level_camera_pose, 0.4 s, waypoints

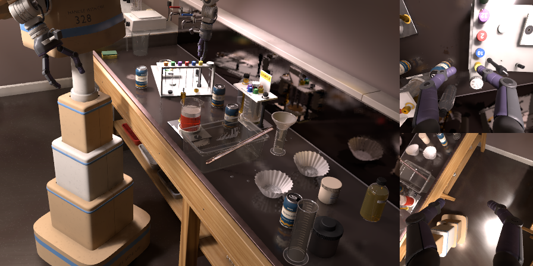R -375 573 1286, 54 82 -17, -53 18 -83, 84, tips 0 -51 146, 0 50 146. L 63 815 2213, -11 99 -6, -29 2 96, 40, tips 0 28 146, 0 -28 147. Base. Camera 1059, 3 50 86, 100 -7 0
R406643571554582483447518417084t500500500i500500500 L516704803489599494471502596040t500500500i500500500 B500500500

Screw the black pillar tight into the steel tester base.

L517705819495600496426499568040
